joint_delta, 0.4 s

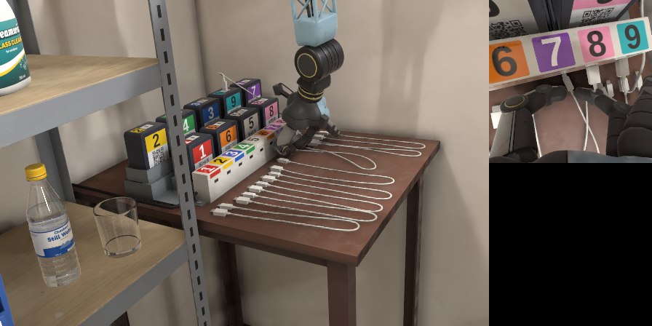R joints 21 77 -8 101 -1 -24 91, 648 -341 8, 36 -28 -89, -39 -91 13, 12, tips 0 -18 158, 30 125 157, 0 17 160, -30 125 157. Torso joints 820. Base. Camera 191 822 484, 43 -82 -37, -90 -43 -9

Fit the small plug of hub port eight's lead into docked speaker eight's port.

R500502500498500502499488t500505500i500500500m500497499r500500500 B500500500
